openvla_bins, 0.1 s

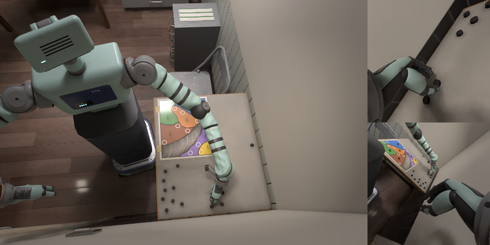R -470 239 721, -4 36 93, 100 -2 5, 15, tips 13 25 105, 18 53 105, 3 54 105. L 148 358 1055, -4 38 92, 17 -91 39, 28, tips 13 -19 105, 20 -60 105, 5 -59 105. Base. Camera 1137, 4 -36 -93

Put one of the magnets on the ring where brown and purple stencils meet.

128 128 128 128 128 128 48 128 128 128 128 128 128 128 128 128 128 129 132 128 128 128 88 128 128 128 128 128 128 128 128 128 128 128 128
